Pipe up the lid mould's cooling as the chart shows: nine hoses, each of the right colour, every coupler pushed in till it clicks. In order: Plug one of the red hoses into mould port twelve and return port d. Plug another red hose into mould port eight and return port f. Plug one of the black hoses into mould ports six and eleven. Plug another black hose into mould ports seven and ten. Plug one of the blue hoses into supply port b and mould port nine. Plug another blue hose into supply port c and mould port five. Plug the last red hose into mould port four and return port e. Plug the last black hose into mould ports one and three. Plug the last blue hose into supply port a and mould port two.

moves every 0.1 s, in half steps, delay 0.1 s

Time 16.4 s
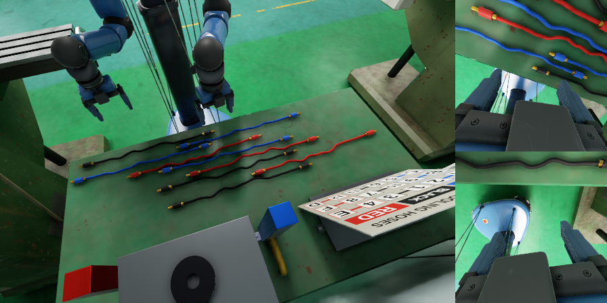C560 R395638372500600500412500452094e394603448 L485638365500600500412500452094e487592444

hold
B501500499
B505499497
L500500500 B511498494
B516498492
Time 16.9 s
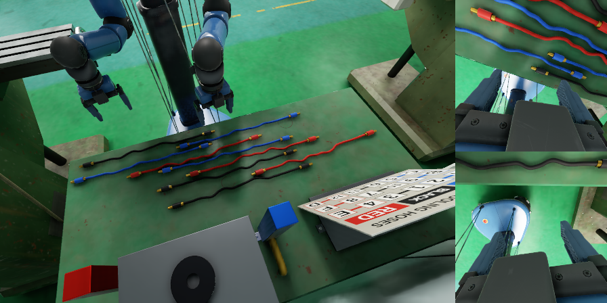C560 R394638371500600500412500453094e394603446 L484637363500600500412500453094e487592442

B521497489
B525496487
B528496485
B531495483
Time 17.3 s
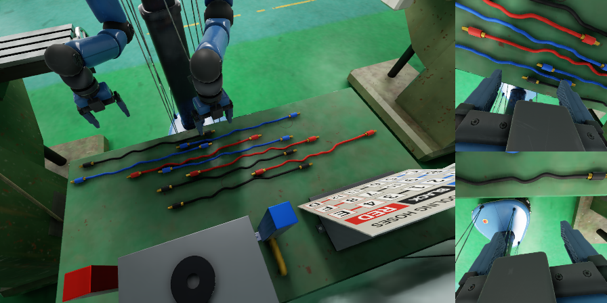C560 R394638361500600500410500456094e397603438 L484638350500600500410500456094e490592429

B534494481
B536494481
B537495480
B537494480
